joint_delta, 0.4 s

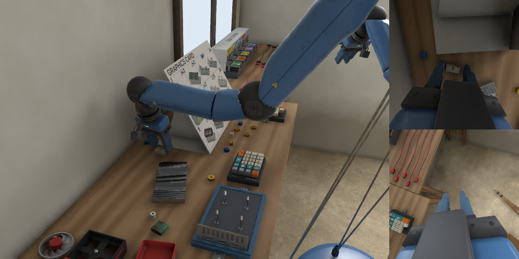R joints 29 -8 138 0 -95 0, 411 -398 191, 50 -27 -82, -48 -88 0, 28. L joints 31 25 69 19 -99 -101, 537 407 29, 10 -32 -94, -95 -30 0, 47. Torso joints 702. Base. Camera -238 895 564, 69 -56 -47, -63 -78 0

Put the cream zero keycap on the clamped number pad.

L500501480499518494500 B500500500
